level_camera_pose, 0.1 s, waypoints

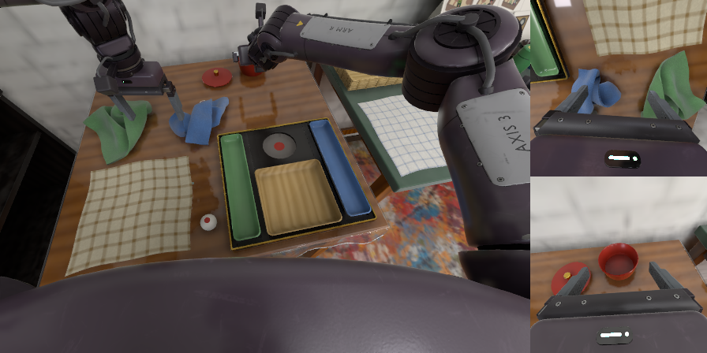R -33 388 660, -17 55 82, 98 0 20, 110. L -265 367 383, 0 100 0, -100 0 0, 110. Base. Head 0 60. Camera 1169, 0 87 50, 100 0 0
R492597415483555582598500520110 L434592346500600500400500500110 B500500500 E500500

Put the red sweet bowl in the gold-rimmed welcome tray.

R492598417483555581598499521110 E503499
